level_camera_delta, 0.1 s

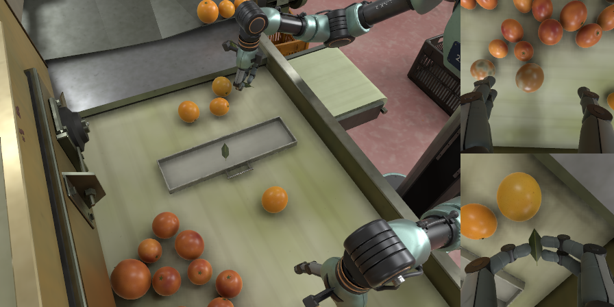R 44 820 852, -5 100 -3, 45 5 89, 14, tips 0 -18 130, 12 13 131, -12 13 131. L 169 717 161, -14 99 -7, -42 0 91, 126, tips 0 75 145, 12 -74 147, -12 -74 147. Camera 874, 0 82 58, 100 0 0

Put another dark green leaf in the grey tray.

R474482472495513502486t500507496i500495497m500494497 L500500500
